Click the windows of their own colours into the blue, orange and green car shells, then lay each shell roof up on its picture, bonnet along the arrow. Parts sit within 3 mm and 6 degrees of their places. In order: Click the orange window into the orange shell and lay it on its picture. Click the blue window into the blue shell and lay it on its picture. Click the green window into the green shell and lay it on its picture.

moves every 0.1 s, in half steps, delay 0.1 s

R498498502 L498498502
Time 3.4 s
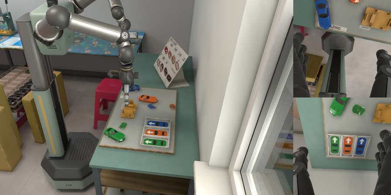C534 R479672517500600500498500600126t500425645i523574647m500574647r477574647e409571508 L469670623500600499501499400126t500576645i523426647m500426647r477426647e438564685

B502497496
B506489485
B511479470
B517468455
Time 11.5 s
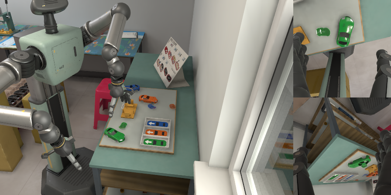C534 R418719454516592536438481576126t500425645i523574647m500574647r477574647e335636433 L467690514500600499454500411126t500576645i523426647m500426647r477426647e468584583

R525488533488462494500e554482490
R519488527488464496500e548478493
R517486520486464498500e550474493
R514484514486466498500e544472497
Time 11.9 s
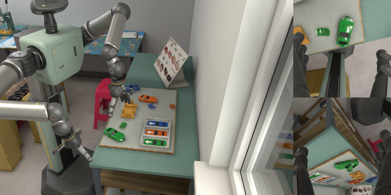C534 R423717461509594532418489556126t500425645i523574647m500574647r477574647e345632431 L467690514500600500454500411126t500576645i523426647m500426647r477426647e468584583

R510484508486470500500e540468499
R506484504486472500500e540462503
R504484500486474500500e536466505
R504484498486476500500e532468505
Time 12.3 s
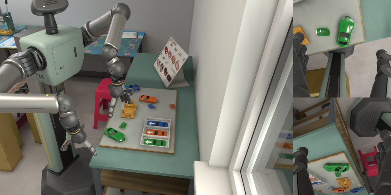C534 R426714462503597523407495536126t500425645i523574647m500574647r477574647e354625431 L467690514500600500454500411126t500576645i523426647m500426647r477426647e468584583

R500484494486478502500e526468505
R500482492486480502500e526466507
R498484492486482502500e522470507
R498484492488484502500e520472507
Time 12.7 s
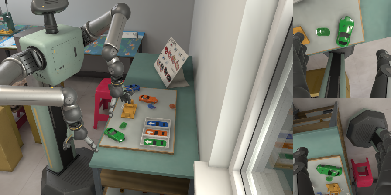C534 R426711460500599513402497519126t500425645i523574647m500574647r477574647e359618432 L467690514500600500454500411126t500576645i523426647m500426647r477426647e468584583

R498486490490486502500e516474506
R498488490492488502500e514478506
R496488492492490502500e512480506
R496488494492492502500e512482506
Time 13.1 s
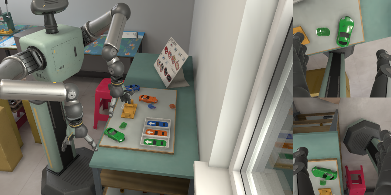C534 R426708458497600505400497508126t500425645i523574647m500574647r477574647e362612433 L467690514500600500454500411126t500576645i523426647m500426647r477426647e468584583

R498490496494494502500e512486504
R498492496e510492504
R498496498498498500500
hold
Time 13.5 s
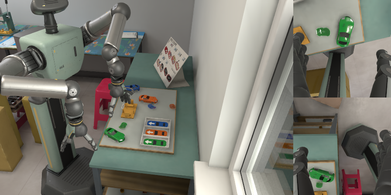C534 R425706456496600501400496504126t500425645i523574647m500574647r477574647e363609434 L467690514500600499454499411126t500576645i523426647m500426647r477426647e468583583

hold
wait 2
R498496504
R498496506
hold
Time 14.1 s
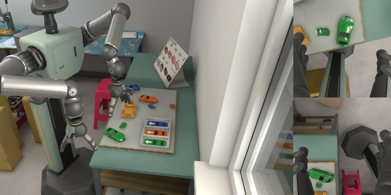C534 R425706456496600501400496503126t500425645i523574647m500574647r477574647e363609434 L467690514500600500454500411126t500576645i523426647m500426647r477426647e468584583

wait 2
Lr500497499
Lr500488494
Lr500482490
Lr500481489
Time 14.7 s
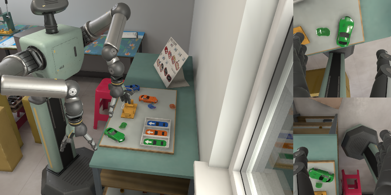C534 R425706456496600501400496503126t500425645i523574647m500574647r477574647e363609434 L467690514500600500454500411126t500576645i523426647m500426647r477422645e468584583

Lr500486491
Lr500490492
Lr500492494
hold
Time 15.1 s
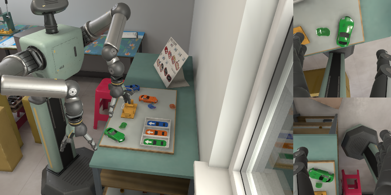C534 R425706456496600501400496503126t500425645i523574647m500574647r477574647e363609434 L467690514500600500454500411126t500576645i523426647m500426647r477403633e468584583

Rt500501500i500499500m500499500r500499500 Lt500499500i500501500m500501500
R502498506t500504500i500496500m500496500r500496500 L502500506500496500500t500495500i500505500m500505500
R508500512500498500500t500508500i500492500m500492500r500492500 L506502510500490500500t500492500i500508500m500508500
R525504527500492502500t500510500i500490500m500490500r500490500 L517506520500474500500t500490500i500510500m500510500
